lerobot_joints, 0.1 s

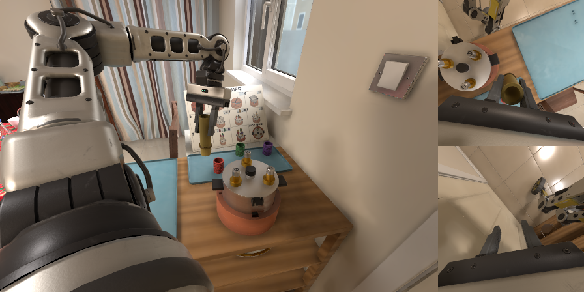R joints 83 117 -73 133 -80 96 -24, 211 -431 195, 0 0 -100, -66 75 0, 44. L joints -4 115 2 94 -56 101 35, 312 460 262, -27 -14 -95, -50 87 2, 31. Torso joints 377. Base. Head 55 33. Camera 91 74 492, 48 69 -54, 82 -57 0
{"right_j1.pos": 83.1, "right_j2.pos": 117.4, "right_j3.pos": -73.0, "right_j4.pos": 133.2, "right_j5.pos": -80.1, "right_j6.pos": 95.9, "right_j7.pos": -24.5, "right_grip.pos": 40, "left_j1.pos": -4.4, "left_j2.pos": 114.9, "left_j3.pos": 1.8, "left_j4.pos": 93.9, "left_j5.pos": -56.2, "left_j6.pos": 100.6, "left_j7.pos": 34.9, "left_grip.pos": 28, "t1.pos": 377.5, "forward.pos": 0.0, "left.pos": 0.0, "turn_left.pos": 0.0, "pan.pos": 55.0, "tilt.pos": 32.6}

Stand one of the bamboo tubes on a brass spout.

{"right_j1.pos": 83.1, "right_j2.pos": 117.4, "right_j3.pos": -73.0, "right_j4.pos": 133.2, "right_j5.pos": -80.1, "right_j6.pos": 96.0, "right_j7.pos": -24.5, "right_grip.pos": 40, "left_j1.pos": -17.0, "left_j2.pos": 123.4, "left_j3.pos": 10.9, "left_j4.pos": 90.1, "left_j5.pos": -46.2, "left_j6.pos": 94.4, "left_j7.pos": 43.9, "left_grip.pos": 19, "t1.pos": 377.0, "forward.pos": 0.0, "left.pos": -0.1, "turn_left.pos": 0.0, "pan.pos": 54.9, "tilt.pos": 32.5}
